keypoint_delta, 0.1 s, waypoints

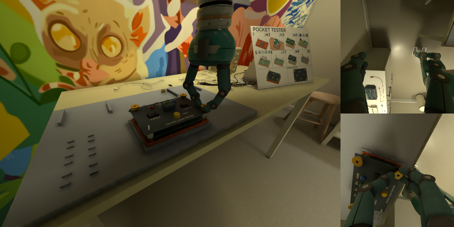R 81 129 265, 3 100 -2, 82 -4 -56, 8, tips 0 -14 145, 12 11 146, -12 12 147. L -558 -182 -146, 0 100 0, 86 0 52, 126, tips 0 75 145, 12 -74 147, -12 -74 147. Base. Head -31 31. Camera 204, 0 51 86, 100 0 0

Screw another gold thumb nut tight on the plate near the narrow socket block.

R502500501512500500483500496t500511496i500494497m500490496 L500500500 B500500500 E501500
